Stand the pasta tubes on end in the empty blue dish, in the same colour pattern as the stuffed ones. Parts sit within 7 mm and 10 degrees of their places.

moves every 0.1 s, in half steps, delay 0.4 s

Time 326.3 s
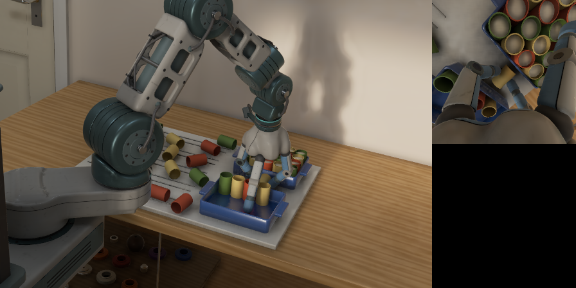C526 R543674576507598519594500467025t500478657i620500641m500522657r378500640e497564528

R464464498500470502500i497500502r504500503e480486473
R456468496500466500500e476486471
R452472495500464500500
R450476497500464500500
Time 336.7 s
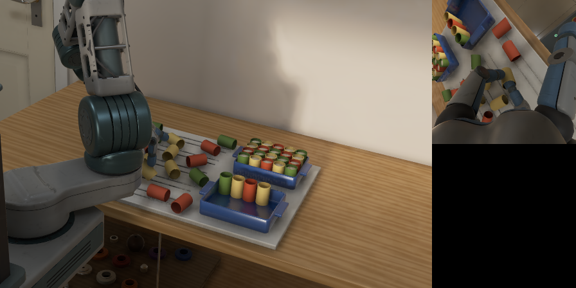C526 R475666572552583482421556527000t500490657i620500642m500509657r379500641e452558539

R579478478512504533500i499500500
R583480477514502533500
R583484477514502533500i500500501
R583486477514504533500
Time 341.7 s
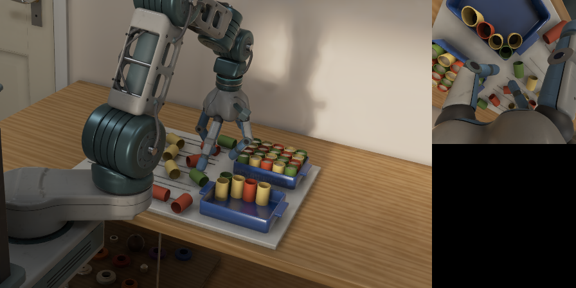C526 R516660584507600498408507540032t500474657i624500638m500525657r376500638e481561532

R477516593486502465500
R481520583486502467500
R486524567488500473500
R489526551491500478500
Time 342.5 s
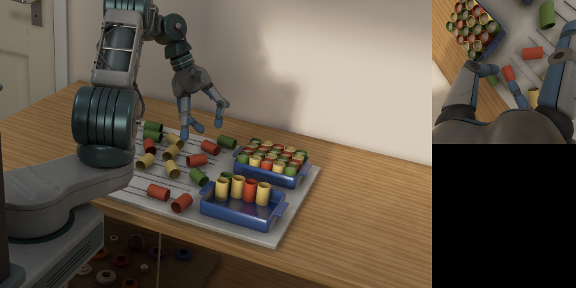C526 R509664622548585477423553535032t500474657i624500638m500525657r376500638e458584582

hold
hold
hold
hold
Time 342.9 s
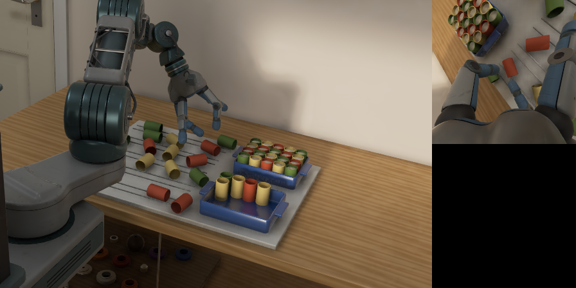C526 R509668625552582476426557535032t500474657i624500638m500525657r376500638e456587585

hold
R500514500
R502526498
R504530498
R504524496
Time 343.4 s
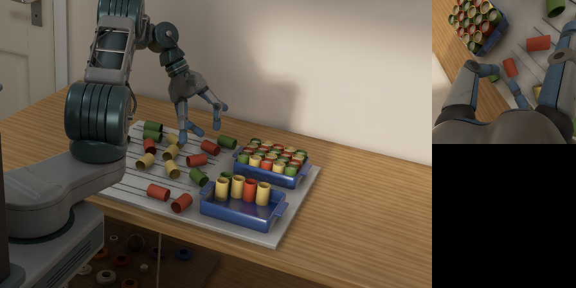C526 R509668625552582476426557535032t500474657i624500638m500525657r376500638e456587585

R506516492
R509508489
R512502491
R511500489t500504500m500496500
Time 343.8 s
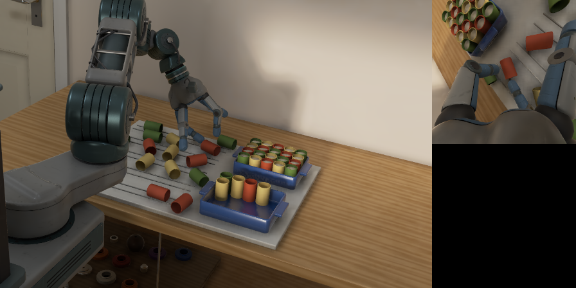C526 R509673624552582476426557535032t500474657i624500638m500525657r376500638e457589585

R505498490
R497496490t500504500m500496500
R494496492t500504500m500496500
R493496490t500504500m500496500
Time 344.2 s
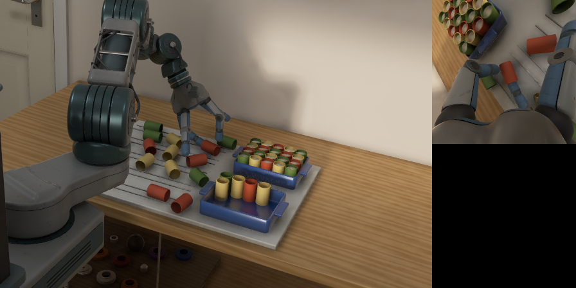C526 R512675622552582476426557535031t500475657i624500638m500525657r376500638e459588584

R495496490t500504500m500495500
R495496490t500504500m500495500
R498496496t500504500m500495500
R498496498t500504500m500495500
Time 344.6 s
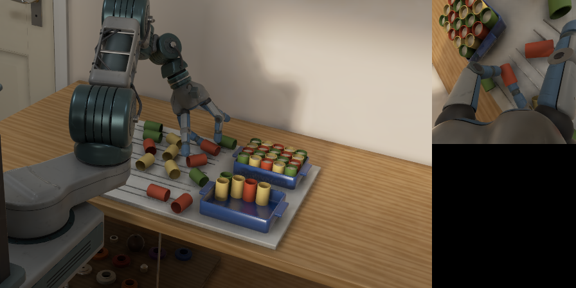C526 R511674620552582476426557535020t500480657i624500638m500520657r376500638e459586582

R500496500t500505500m500495500
R500496500t500505500m500495500
R500494500t500505500m500495500
R500490500t500505500m500495500
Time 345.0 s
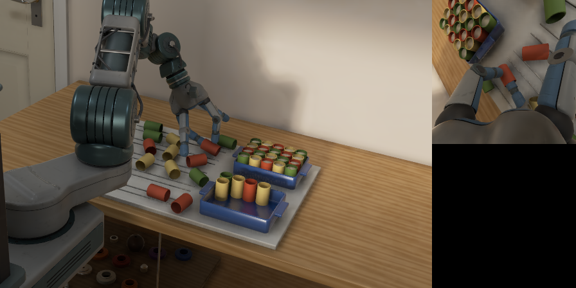C526 R510673619552582476426557535010t500485657i624500638m500514657r376500638e459585581

R500482500t500502499i499500500m500497498r501500501
R500476500i498500502r502500502e500496492
R502470494500500502500t500503499i496500503m500495498r503500503
R505468484502500506500t500503499i495500505r503500503
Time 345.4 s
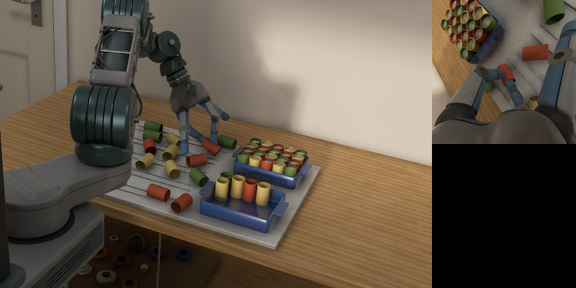C526 R510672619552582476426557535001t500490658i624500638m500510658r376500638e459584581

R512470465507498514500i495500504m500496499
R519474445509498520500i496500503m500496498
R528476422513500525500i498500501r501500501
R531478410514498531500i499500501
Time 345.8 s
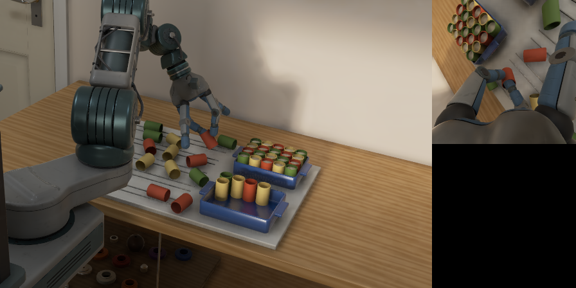C526 R510666618550583477424555535000t500491658i620500641m500509658r379500641e460581577

R531478402514498533500
R531480402514498533500
R531484404514498533500
R533486402514498531500
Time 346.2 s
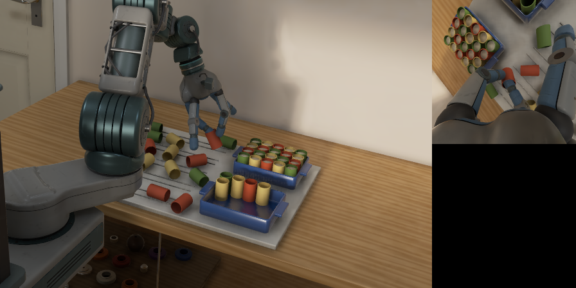C526 R515661603535592485416539538000t500491658i617500644m500509658r380500642e471568555

R533488402514498531500
R533490404514498531500
R529494412514500529500
R526496422511500525500
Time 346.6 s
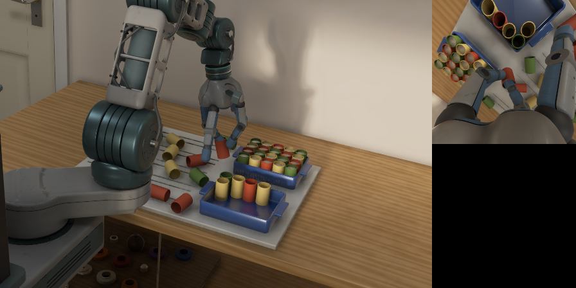C526 R521657582514599495409515539000t500491658i617500645m500509658r380500642e481560530

R523500437509498522500
R519504451507498518500
R512508465505500512500
R507510480
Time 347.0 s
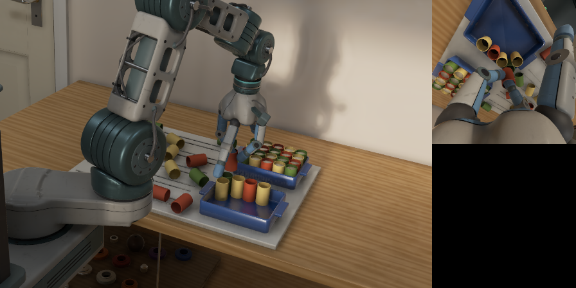C526 R526656564494600505408492538000t500491658i617500645m500509658r380500642e487559513

R501506490500500502500
R500502498
hold
hold
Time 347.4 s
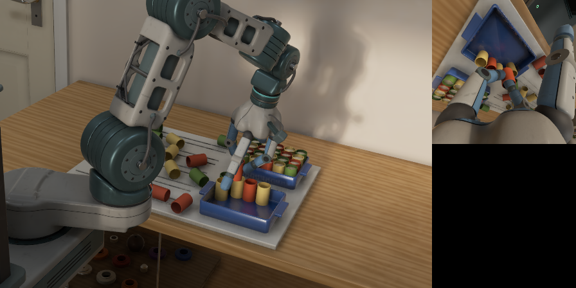C526 R529657556485599509409483537000t500491658i617500645m500509658r380500642e492559508

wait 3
R500500500498504498500
R500498498498510494500
R498498500496514492500
R496498500494516492500e488496495
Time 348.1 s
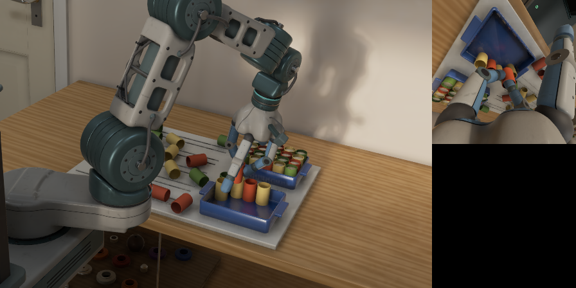C526 R529657556485598508409483537000t500491658i617500645m500509658r380500642e492560508

R498502500494514492500
R500506498496510494500
R498510500
R498514500
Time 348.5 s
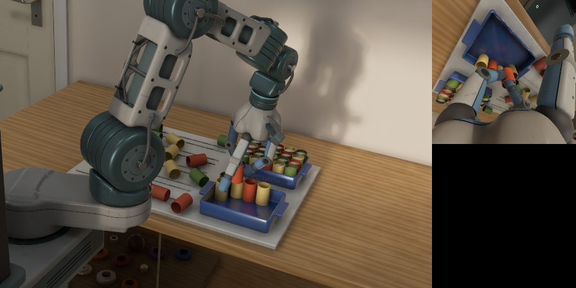C526 R529657555489599507411487545000t500491658i617500645m500509658r380500642e489559508

R500522500
R500530502
R498534504502500500500
R496534504
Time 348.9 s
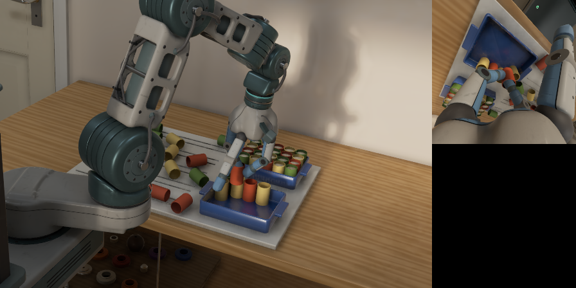C526 R529659555493600505414491550000t500491658i617500645m500509658r380500642e489559508

R496530506502500502500
R494528508
R496524504502500502500
R498518500m500497499
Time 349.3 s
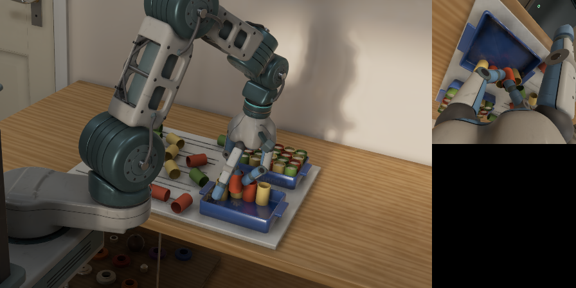C526 R529665556492600505414491550000t500491658i617500645m500509658r380500642e491560510

R502510498t500501500m500499500
R502502500t500499500m500501500
R504496498500500502500t500496500m500503500
R504492498t500494500m500505500
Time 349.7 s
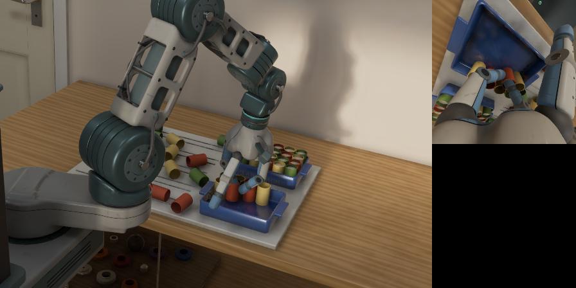C526 R528671557491599506414489550000t500491658i617500645m500509658r380500642e494562513

Ri504500497m500506499r498500498
Ri505500495m500504500r497500497
Ri506500495m500502500
Ri504500496r497500497
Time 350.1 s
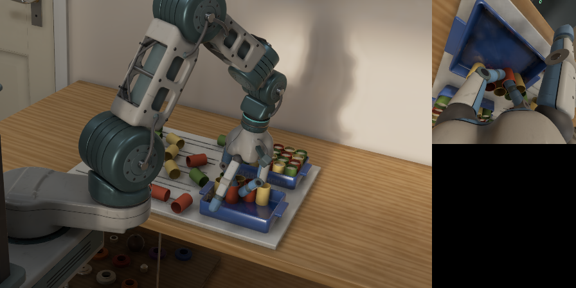C526 R528671557490599507414488550002t500489658i617500645m500510658r380500642e494562512

R500498500i503500497
R500488500
R500478502
R492470508500500498500
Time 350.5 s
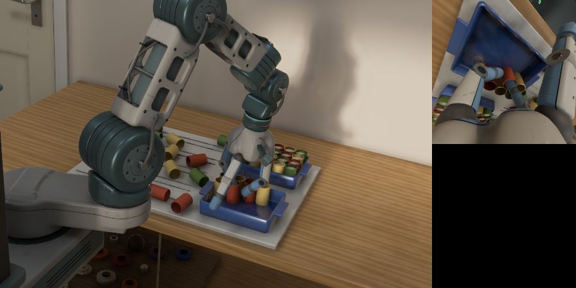C526 R528671557490599507414488550011t500485658i621500640m500515658r378500640e494562512

R483466519498500494500t500494500m500505500
R466470540493496488500t500489500m500510500
R451478561489494485500m500510500
R438486575487494481500
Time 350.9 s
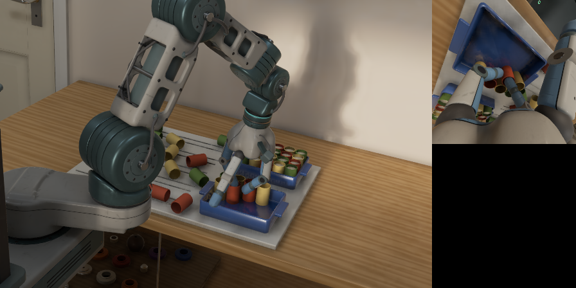C526 R528667557490599507414488550011t500485658i624500639m500515658r376500638e492561511

R432492582487496479500
R430496584489496479500
R430498584489494481500
R430500584489494481500
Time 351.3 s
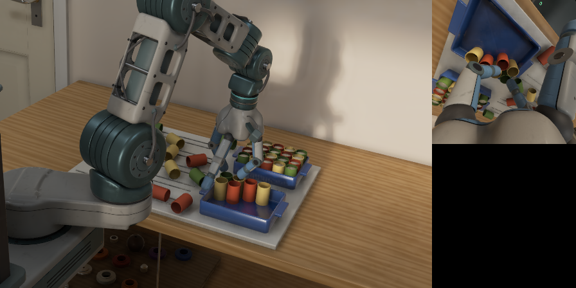C526 R520662567499600501412499548029t500475658i624500639m500524658r376500638e484558518

R430502584491494478500
R430504584491494478500
R430506582491494480500
R432508582491494480500
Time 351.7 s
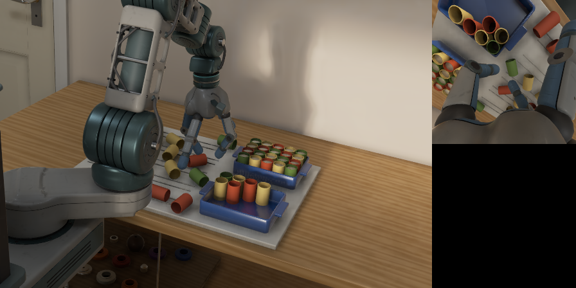C526 R506661584515599493412516544032t500474658i624500639m500526658r376500638e474559534

R432508584491494478500
R432510584491494478500
R434512582493494478500
R440514573493494480500
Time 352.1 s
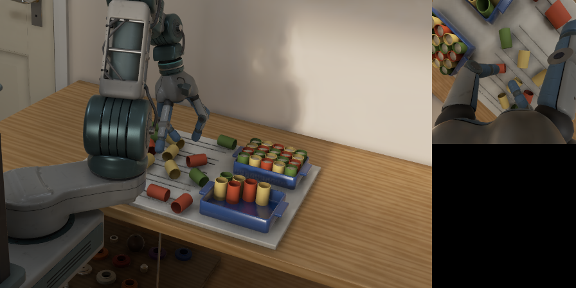C526 R491662602529595487414532539032t500474658i624500638m500526658r376500638e462564554

R445514565493496482500
R455514555495496484500
R466514544497496486500
R480512529
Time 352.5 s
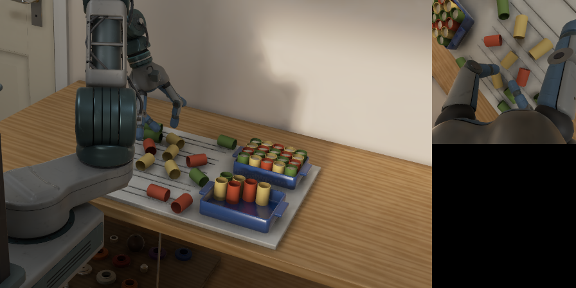C526 R478664620544588482418547533032t500474658i624500638m500526658r376500638e444575575

R487512519500498496500
R496508508
hold
R502500500500500500500
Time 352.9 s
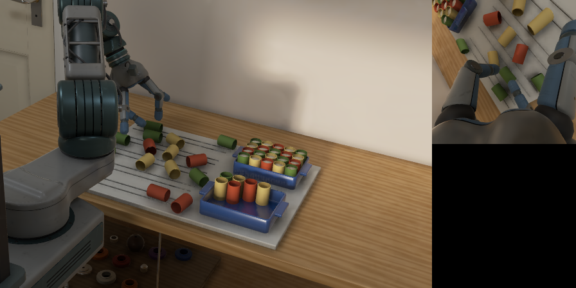C526 R469666631553583480422556529032t500474658i624500638m500526658r376500638e431584587

hold
hold
hold
hold
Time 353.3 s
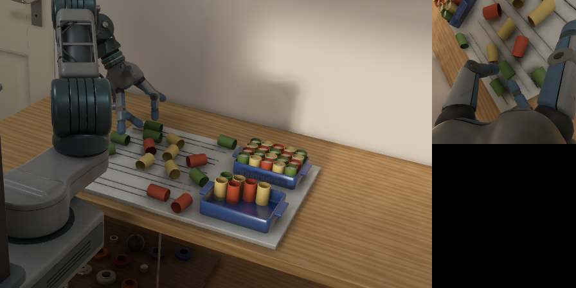C526 R468668632554582481423557528032t500474658i624500638m500526658r376500638e430586588

R500512500500502500500
R500526500
R502530498500502500500e506520506
R506524496
R508516496
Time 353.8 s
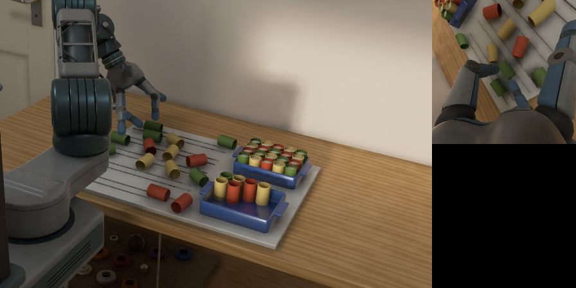C526 R468668632554582480423557528032t500474658i624500638m500526658r376500638e430586588

R512508495
R514502495
R516500495t500506500m500494500
R508498498
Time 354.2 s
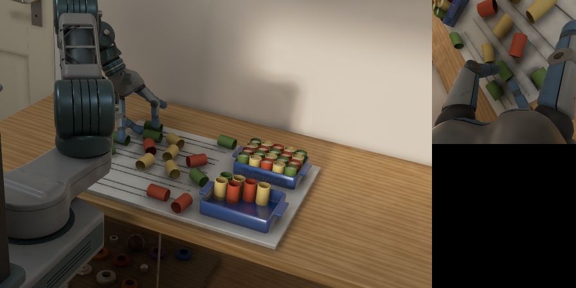C526 R469674632554582480423557529032t500474658i624500638m500526658r376500638e432589589

R502496500t500506500m500494500
R500496500t500506500m500494500
R500496500t500506500m500494500
R500496500t500506500m500494500
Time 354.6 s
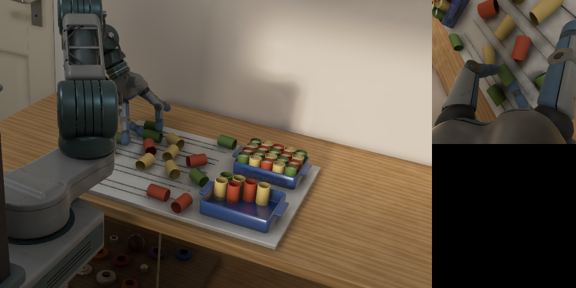C526 R472674631554582480423557529027t500477658i624500638m500523658r376500638e434588588

R500496500t500506500m500494500
R500496500t500506500m500494500
R500494500t500506499m500494499
Rt500503498m500496498
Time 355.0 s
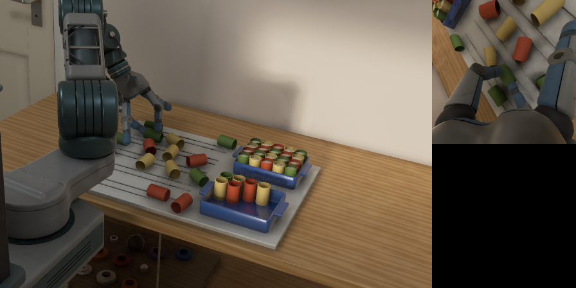C526 R472674631553582480423557529013t500484658i624500638m500516658r376500638e434588588

R500496500i498500501m500496497r502500502
R500494500i497500502r503500503
R500490500t500503499i496500503m500496498
R500482498i496500504m500498500r503500502
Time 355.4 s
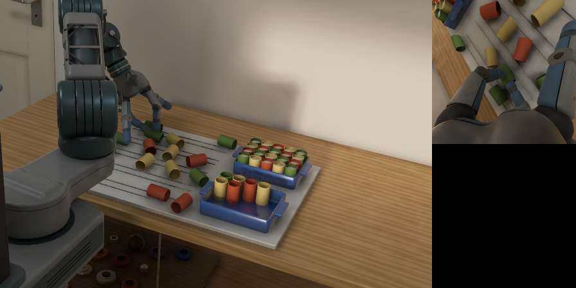C526 R472673631553582480423557529003t500490658i624500638m500512658r376500638e434588588

R502474498i498500502
R509468489500500504500i496500503r502500501
R521468477502500508500i498500501r504500503
R540470456507502514500r503500503
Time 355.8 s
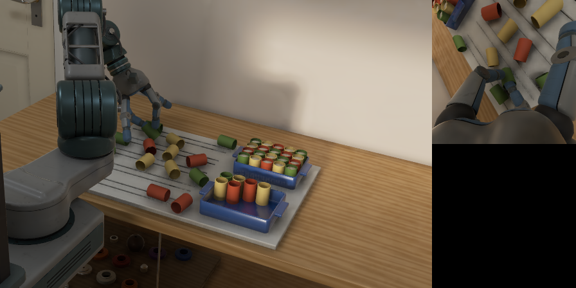C526 R471671631553582480423557529000t500491657i620500641m500509657r379500641e433586587

R555476437507502520500i499500501m500497498
R566480422507502524500e600440394
R570482416509502526500
R571484414509500526500r499500499
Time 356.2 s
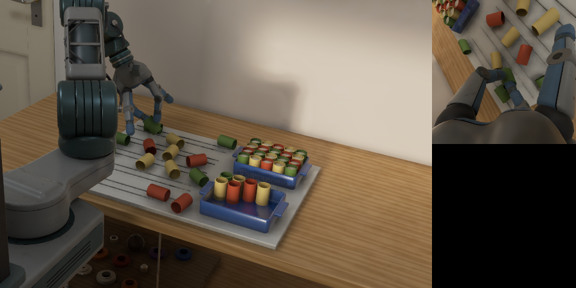C526 R474664628550584481421554530000t500491657i617500644m500510658r382500643e440578580

R571486414509500524500
R572486416507502524500
R571486414507502524500r501500500
R572488416507502524500
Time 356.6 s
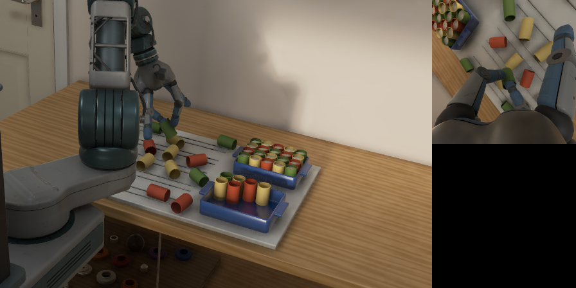C526 R488660611536592487414538534000t500491657i616500645m500510657r384500645e461566557

R572490416509500524500
R572492416509500524500
R571492414509502522500
R572494416507502522500
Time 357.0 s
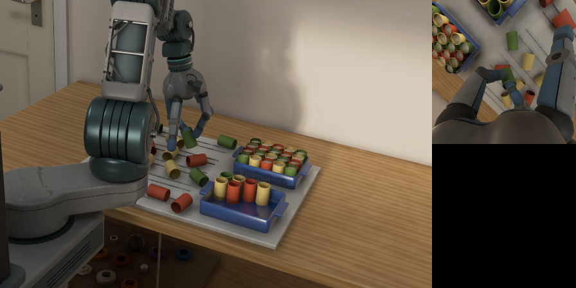C526 R503658593520598492409521536000t500491657i616500645m500510657r383500644e474560535

R572496418507502522500
R566498422507500522500
R558500431507500518500
R549502441507502516500
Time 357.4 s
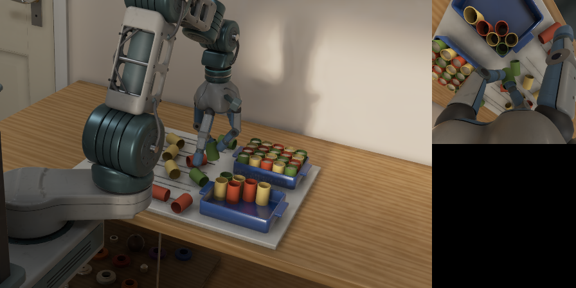C526 R518656575503600499407503537000t500491657i616500645m500510657r384500644e483558519

R540504454505502514500
R528508468502500508500
R515510481
R506506492
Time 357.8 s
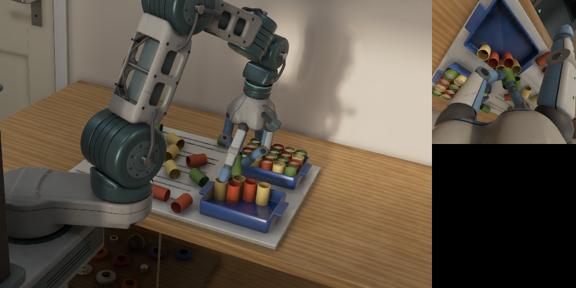C526 R531656559489599504408488537000t500491657i616500645m500510657r384500644e492560511

hold
hold
hold
hold
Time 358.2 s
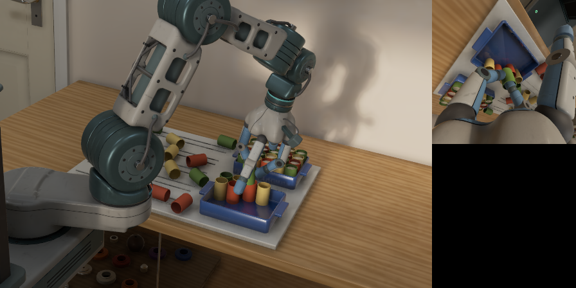C526 R536657553484598506409483537000t500491657i616500645m500510657r384500644e496561509

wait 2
R500510502500500502500
R500522502e516514501
R502530502500500502500e516514501
R500532500
R500534504502500502500
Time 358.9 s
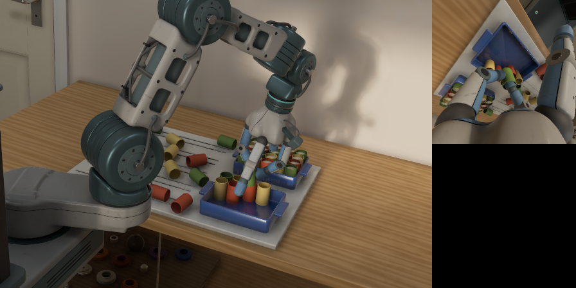C526 R536658553484598506409483537000t500491657i616500645m500510657r384500644e497562509

R498534506502500504500
R498532504502500506500
R498528506502500506500
R498524504502500504500
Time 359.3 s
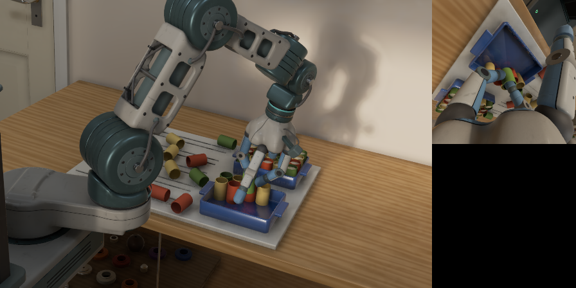C526 R536664553482598506409481537000t500491657i616500645m500510657r384500644e500564510

R500518502m500498499
Rt500501500m500499500
R502502498500500502500t500499500m500501500
R504498498502500508500t500496500m500503500
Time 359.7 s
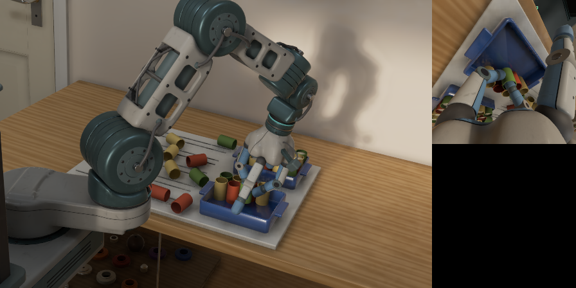C526 R536671554478597508410477537000t500491657i616500645m500510657r384500644e504567512

R506494498507502514500t500496500m500504500
hold
R500498500502500504500t500498500i503500497r496500497
Rt500498500i505500495r495500496
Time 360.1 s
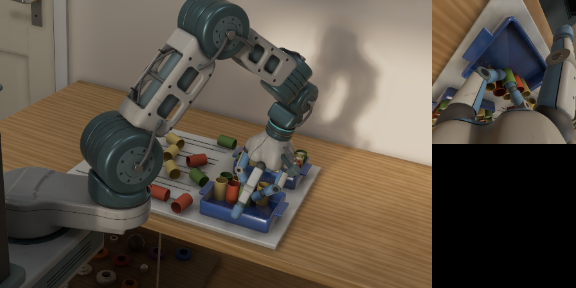C526 R536673554476597508410475537001t500491657i616500645m500511657r384500644e506569512

R500500500i506500495r495500496
R500498498i505500496r496500497
R500490500r497500498
R498478502i502500498r497500498
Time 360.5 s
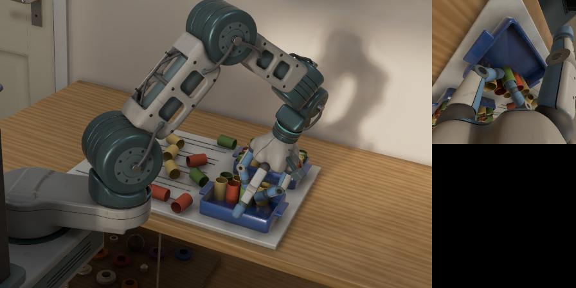C526 R536672554471595511412469536008t500487657i617500644m500514657r383500643e508570512

R494466504498500498500
R488458509498500496500t500494500m500506500
R469460524495500490500t500489500m500511500
R448466541493502484500
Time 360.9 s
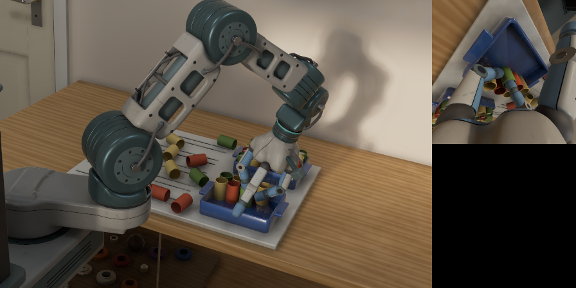C526 R536670554471595511412469536009t500486657i623500639m500514657r377500639e507569511

R431474554491502478500m500507500
R421482562491500476500
R417488565491500476500
R415492565489502479500
